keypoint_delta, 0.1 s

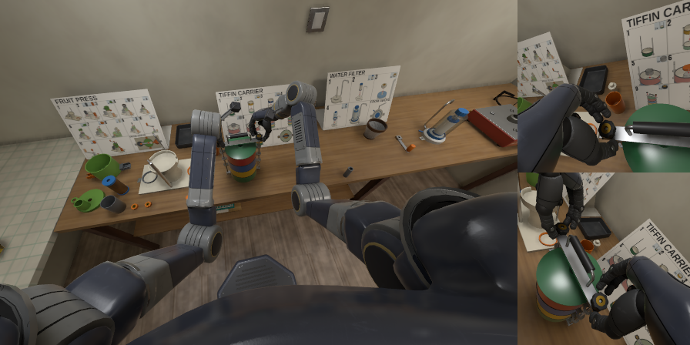R 2 501 492, -12 99 -12, -75 -1 66, 34, tips 15 23 124, 24 71 126, 6 71 125, -10 41 66, -21 39 59. L -155 500 462, 18 97 15, 63 0 -77, 34, tips 15 -22 125, 23 -72 126, 6 -71 125, -10 -41 66, -21 -39 59. Base. Camera 745, 0 84 54, 100 0 0

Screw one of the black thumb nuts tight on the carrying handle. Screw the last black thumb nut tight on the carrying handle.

R502501508487497500507498473t500509501i500489500m500490500r500500500l501500499 L507499496487500527491500492t500494499i500507499m500504500r500500500l500500500 B500500500
